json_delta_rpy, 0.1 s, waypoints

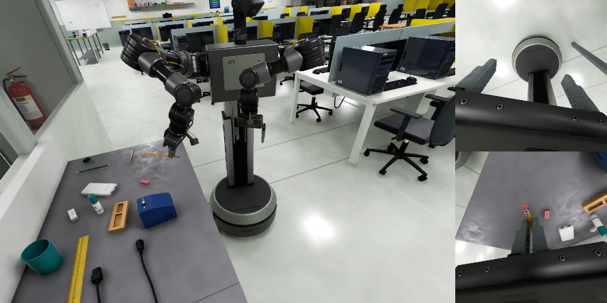R 469 -389 160, -16 -37 -91, 91 -42 1, 6. L 393 -30 139, -5 2 -100, -43 -90 0, 110. Base. Camera 1247 -229 673, -82 8 -57, 14 99 -6

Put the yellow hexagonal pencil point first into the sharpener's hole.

{"right": {"position": {"x": 3.1, "y": -0.1, "z": -1.9}, "rotation": {"roll": 0.0, "pitch": 0.2, "yaw": 0.2}, "grip": 0.00}, "left": {"position": {"x": 2.5, "y": -0.7, "z": -1.1}, "rotation": {"roll": 0.1, "pitch": 0.2, "yaw": 0.0}}, "base": {"forward": 8.1, "left": 0.0, "turn_left": -0.8}}
